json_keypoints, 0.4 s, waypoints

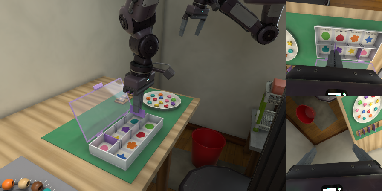R 377 -73 1066, 26 -4 -96, 25 97 2, 110. L 318 395 870, 8 1 -100, -14 99 0, 1. Camera -19 819 1169, 54 -73 -42, -79 -61 3
{"right": {"points": [345.8, -68.0, 1181.6, 360.3, -136.2, 1064.3, 393.4, -10.5, 1067.4]}, "left": {"points": [308.0, 393.5, 989.5, 316.1, 405.3, 869.9, 319.1, 384.3, 869.9]}}

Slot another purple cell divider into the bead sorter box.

{"right": {"points": [345.7, -68.2, 1181.6, 360.2, -136.3, 1064.3, 393.3, -10.6, 1067.4]}, "left": {"points": [260.7, 476.8, 977.4, 272.5, 488.6, 858.1, 275.3, 468.7, 858.1]}}
